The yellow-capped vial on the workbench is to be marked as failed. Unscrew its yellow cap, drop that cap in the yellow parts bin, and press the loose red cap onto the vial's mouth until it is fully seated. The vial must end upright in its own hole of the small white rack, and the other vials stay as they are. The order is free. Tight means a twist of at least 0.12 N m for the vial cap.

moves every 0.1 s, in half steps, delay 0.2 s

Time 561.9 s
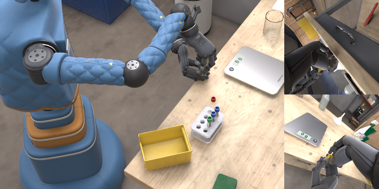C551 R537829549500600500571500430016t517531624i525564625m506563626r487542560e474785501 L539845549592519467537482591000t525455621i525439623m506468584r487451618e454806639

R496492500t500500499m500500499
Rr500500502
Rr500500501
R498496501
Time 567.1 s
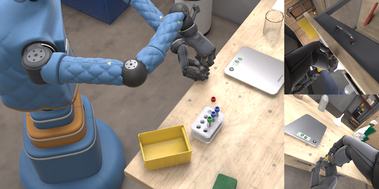C551 R537828548503600501571499429000t517542621i524556624m506556624r486542556e474785500 L539845549592518467536482591000t525455621i525439623m506468584r487451618e454806639

L510496497503498505500
R490542494 L514496497501498506500
R488544495 L517496498501498506500
L517496498
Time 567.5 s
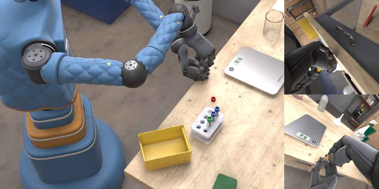C551 R537828548503600501571498429000t517543621i524557624m506556625r486542556e474785499 L539845548592522467537481591000t525455621i525440623m506468583r487452617e454803636

Lm500496508
Lm500494510
Lm500495510
Li499512495m500495510
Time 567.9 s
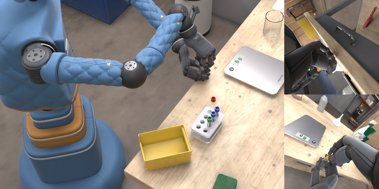C551 R537828548504600501571497429000t518544621i524558624m506557625r486542556e474785499 L540845548591524467538481591000t525455621i525441623m506468582r487453617e454802635

hold
hold
R485544497 L514496501500496500500
R482546496 L514496501499496498500
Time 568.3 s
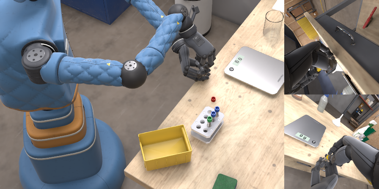C551 R537828547504600501571497429000t518544621i524558624m506557625r486542556e474785499 L540845548591523467538481591000t525455621i525441623m506468581r487453616e454802635

R482546496 L514496501499498498500
R482546496 L515496503499498498500
R482546496
hold
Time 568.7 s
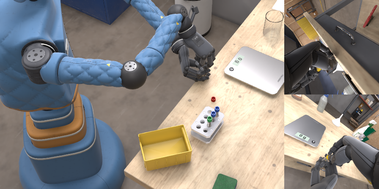C551 R537828547505600501571497429000t518544621i524558624m506556625r486542556e474785498 L540845547592521466538481591000t525456621i525442623m506467581r487453616e454804636

L517496502499496503500
hold
hold
R485548497497484511500
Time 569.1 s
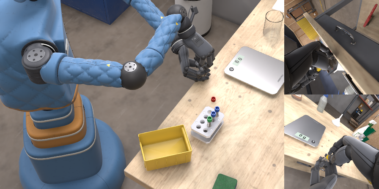C551 R536828547505600501571497429000t518544621i524558624m506556624r486542556e474785498 L540845547592520466538481591000t525456621i525442622m506467581r487453616e454805636

R485548497497468511500
R484550495498462513500
R484550495498460513500
R484552495497460511500m500497498
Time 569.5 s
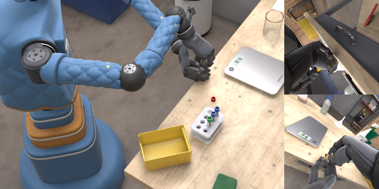C551 R536828547506600501580496440000t519545620i525559624m506548621r486542556e472785493 L540845547592520466538481591000t525455621i525442622m506467581r487453616e454805635

R486554496497462511500
R486554496496462514500e489516472
R486554496496464514500e488514474
R485556497496476514500i499486495
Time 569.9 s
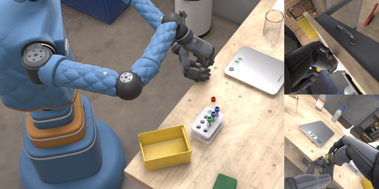C551 R536828547506600501592495461000t519546620i525560624m506548620r486542556e470786488 L540845547592520466537481591000t525455621i525442623m506467581r487453616e454805635

L512496505
hold
hold
R487552498 L509496504500498500500
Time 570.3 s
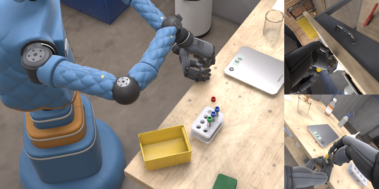C551 R536828547506600501597495477000t519547620i525561624m506548620r486542556e469785484 L540845547592520467537481591000t525455621i525441623m506467581r487454616e453805635

R488550499 L505496504
R490546499 L502496504
R490540499 L499496503500500500500
R490534499 L496496502
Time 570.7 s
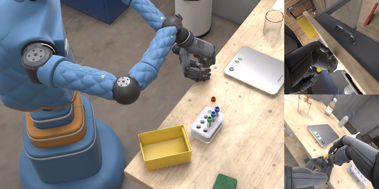C551 R537828547505600502597495477000t519547620i525561624m506547620r486542556e469785484 L541845547592520467537482591000t525455621i525441623m506467581r487454616e453805635

R493526499496498509500 L494496501499500498500
R493520499 L494496501
R495512498
R495510498
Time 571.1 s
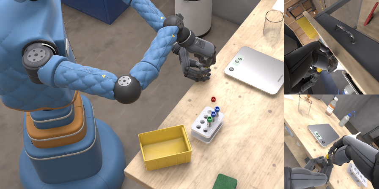C551 R537828547503600501597497478000t519546620i525560624m506547620r486542556e469785485 L540845547593519467536482591000t525455621i525441623m506467582r487453617e453806636

R494508501
R494508501
hold
hold
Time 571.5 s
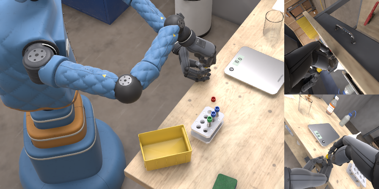C551 R537828547502600500598498478000t519546620i525560624m506547620r486542556e469785485 L540845547593518467536482591000t525455621i525441623m506467582r487453617e454806637

hold
hold
hold
L496494502
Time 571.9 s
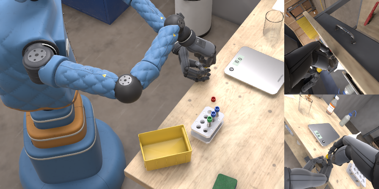C551 R537828547501600500598499478000t519546620i525560624m506547620r486542556e469785485 L540845547593518467536482591000t525455621i525441623m506467582r487453617e453806637

hold
hold
R494502501t501513494
R494496501t500505497i499492497m500504501r500500502
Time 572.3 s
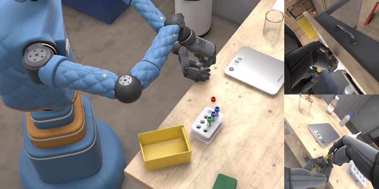C551 R537828547501600500598499478000t519546620i525560624m506547620r486542556e469785485 L540845547593519467536482591000t525454621i525441623m506467582r487453617e454806637

R496494500t498489502i500502500m500514504r500498506
R496492502t498479503i501509500m500516503r500499507
Rt498478504i501511501m500518504r500499506
R498494501t499487502m500511502r500499505
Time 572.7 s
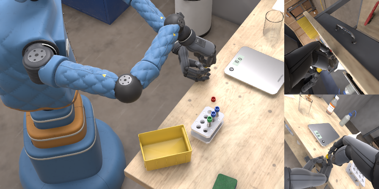C551 R537827547501600500598499478001t518541621i525561624m506556622r487541560e469784485 L540844547593518467536482591000t525454621i525441623m506467582r487453617e454805637

Ri500503500
R498496501500502500500r500500502
R499496503500516500500
R500498504500530500500
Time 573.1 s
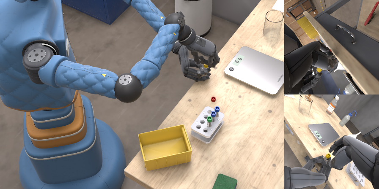C551 R537826547500600500598500478029t517524624i526571625m506569625r487540566e469784485 L540844547593519467536482591000t525454621i525441623m506467582r487453617e454805637

R501498506499536498500
R500500504499536498500
R500500504500536500500e513494541
R503498505500538500500
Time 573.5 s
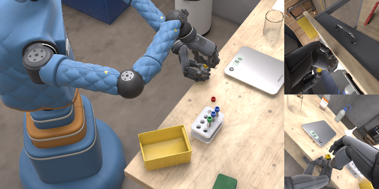C551 R537826547500600500592500461030t517524624i526570625m506570625r487540567e471784490 L540844547593519467536482591000t525454621i525441623m506467582r487453617e454805637

R503496505500538500500
R501498506500534500500
R499498503500520500500
hold
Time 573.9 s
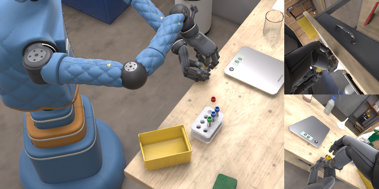C551 R538827548500600500575500434030t517524624i526570625m506570625r487540567e474783500 L540844547593519467536482591000t525454621i525441623m506467582r487453617e454805637

hold
R496498502
hold
R496504502
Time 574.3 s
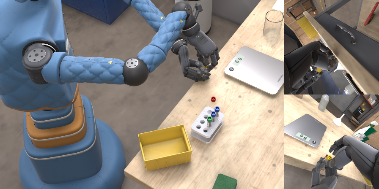C551 R538827548500600500571500430030t517524624i526570625m506570625r487540567e474783501 L540844547592519467536482591000t525454621i525441623m506467582r487453617e454805637

R497510499
R497512499
R497508499
R498504501
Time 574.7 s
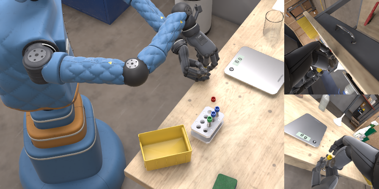C551 R538829548500600500571500430030t517524624i526570625m506570625r487540567e474785501 L540844547593519467536482591000t525454621i525441623m506467582r487453617e454805637

hold
R496498502
hold
hold
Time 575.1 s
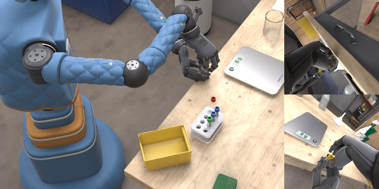C551 R539830548500600500571500430030t517524624i526570625m506570625r487540567e474785501 L540844547592519467536482591000t525454621i525441623m506467582r487453617e454805637

Rt500504500i500497500m500497500
Rt500506500i500495500m500494500
hold
Rt500505500i500495500m500494500
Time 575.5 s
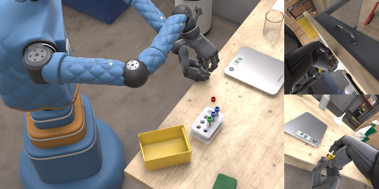C551 R538830548500600500571500430027t517526624i526569625m506568625r487540567e474785501 L540844547592519467536482591000t525454621i525441623m506467582r487453617e454805637

Rt500504500i500495500m500494500
Rt500505500i500495500m500494500
Rt500505500i500495500m500494500
Rt500500499i500495500m500499500
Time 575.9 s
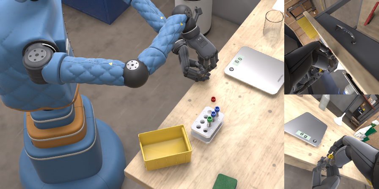C551 R538830548500600500571500430015t517531624i525563625m506561625r487540567e474785501 L540844547592519467536482591000t525454621i525441623m506467582r487453617e454805637

Rt500502499i500499500m500498499
R496498502t501507498i500498499m500496498r500500499
Rt501512497i500497498m500494497r500500497
Rt501510498m500495498
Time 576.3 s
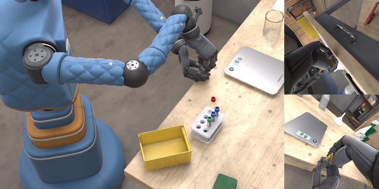C551 R539830548500600500571500430011t517532624i525560625m506558625r487540567e474785501 L540844547592519467536482591000t525454621i525441623m506467582r487453617e454805637

Rr500500497
Rt501508498r500500497
Rr500500497
hold
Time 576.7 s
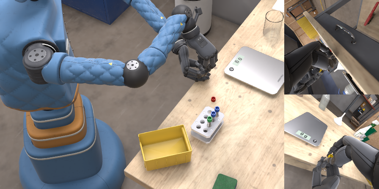C551 R538830548500600500571500430009t517534624i525560624m506558625r487540563e474785501 L540845547592519467536482591000t525454621i525441623m506467582r487453617e454805637

Rr500500497
hold
hold
Rr500501498
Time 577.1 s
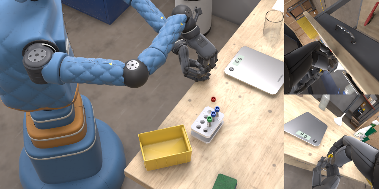C551 R538830548500600500571500430009t517534624i525560624m506558625r487540560e474785501 L540844547592519467536482591000t525454621i525441623m506467582r487453617e454805637

hold
hold
Rr500501499
hold
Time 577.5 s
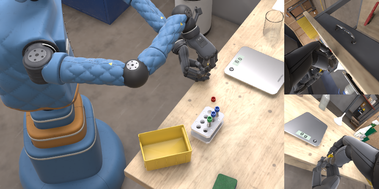C551 R538830548500600500571500430009t517534624i525560624m506558625r487542557e474785501 L540844547592519467536482591000t525454621i525441623m506467582r487453617e454805637

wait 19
Rt501514496i500494499m500493497r500500501
R496498500t502521492i499490497m500489495
R495498498t502523491i499489496m500488494
Ri499488496m500487494r500501499
R495502498
R495506498
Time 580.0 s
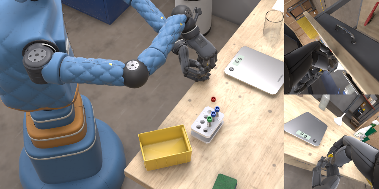C551 R538830547500600500571500430007t517535623i525560625m506558625r487542558e474785500 L540845547592519467537482591000t525454621i525441623m506467582r487452617e454805637

R495508498t503523491 L497496504500500500500
R496510500t503526489i499486495m500486493
R496512500t504529487i499484494m500484492
R496514500t504531486i499484493
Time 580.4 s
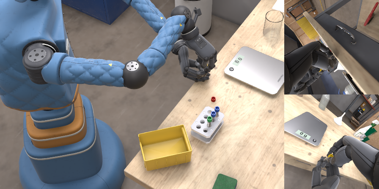C551 R538831547501600500571500430007t517535623i525559625m506557625r486543556e474786500 L540845547592519467537481591000t525454621i525441623m506467582r487452617e454805637

Rt504530486
hold
hold
R496512497 L495494503
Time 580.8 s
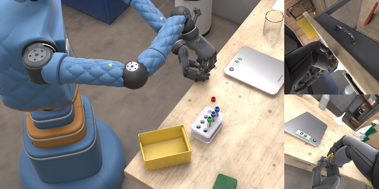C551 R538831547501600500571500430006t517536623i525559624m506557625r486543556e474786500 L540845547592519467537481591000t525454621i525441623m506467582r487452617e454805637

L491494505
R499512498 L488494507
R499512498 L485494506
L482496505
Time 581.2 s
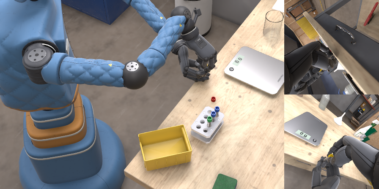C551 R538831547501600501571500430006t516535623i525558624m506557624r486543556e474786500 L540845548593519467536481591000t525454621i525440623m506467583r487451618e454805638

R500512496 L482496505
R502512495
Rt505533486i499487495m500487493 Lm500495509
hold
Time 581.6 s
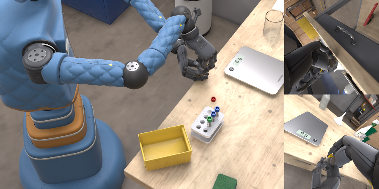C551 R538831548500600501572500430007t516533623i524557624m506555624r486543556e474786500 L539845548593519468536481591000t525453620i525440623m506467584r487450619e454805640

Lm500495509
hold
Lm500495510
hold
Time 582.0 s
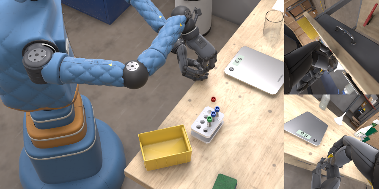C551 R538831548500600501572501430007t516533624i524557624m506555624r486543556e474786500 L539845548593519468536481591000t525453620i525440623m506467585r487449619e454805640

hold
L487496500
hold
Li499513495
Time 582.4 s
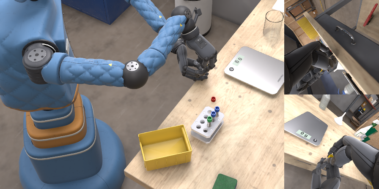C551 R538831548500600501572501430007t516533624i524557624m506555624r486543556e474786500 L539844548593519468536481591000t525453620i525440623m506468585r487449619e454805640

hold
hold
hold
hold
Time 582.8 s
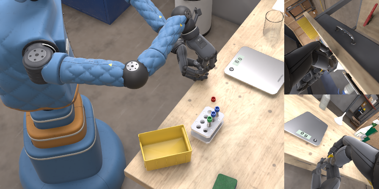C551 R538831548500600501572501430007t516533624i524557624m506555624r486543556e474786500 L539844548593519468536481592000t525453620i525440623m506468585r487449619e454805640

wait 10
Lt501483491
Lt501482490
hold
hold
Li499513495
hold
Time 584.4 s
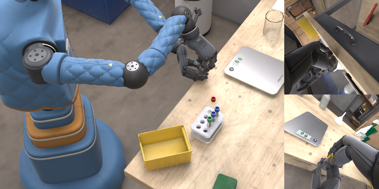C551 R538831548500600501572501430007t516533624i524557624m506555624r486543556e474786500 L539844549593519468536481591000t526453620i525439623m506468586r487449619e454805640

hold
hold
hold
Rt505533485m500488494 Lt501484491
Lt501482490
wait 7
R497512495 L488498499
R495512496 L492498498
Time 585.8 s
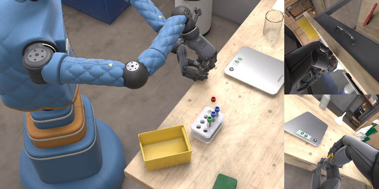C551 R538831548500600501572501430007t516534623i524557624m506555624r486543556e474786500 L539844549593519468536481591000t526453620i525439623m506468586r487449619e454805640

R494512497 L495496498
R492512498 L496496497
R492512498 L498496496
R491512500i499484494 L499496498
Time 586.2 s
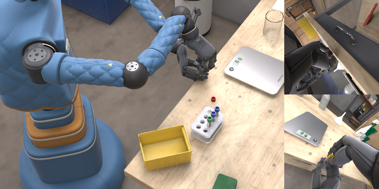C551 R538831548501600501571500430006t517535623i525559624m506556624r486543556e474786500 L539844548593519467536481591000t526453620i525440623m506468585r487449619e454805639

R493512499498500501500
hold
hold
R490512499 L501496497
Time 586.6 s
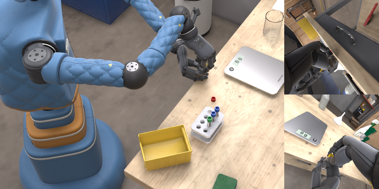C551 R537831548501600500571499430006t517536623i525560625m506557625r486543556e474786500 L539845548592519467537481591000t526453620i525440623m506468585r487449619e454805639

R487512498 L504496498
R486514499t504529487i499482493m500485493
R486514499 L506496499
R484514500i498480491
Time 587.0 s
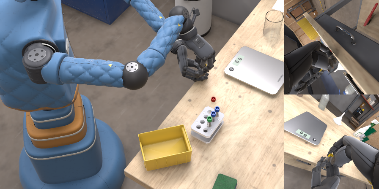C551 R536831547502600500571499430006t517537623i525561625m506558625r486543556e474786499 L539845548592518466537481591000t526453620i525440623m506468584r487450618e454805639

R484514500 L510496501
R485514501
R488514502t502525488m500484492
hold
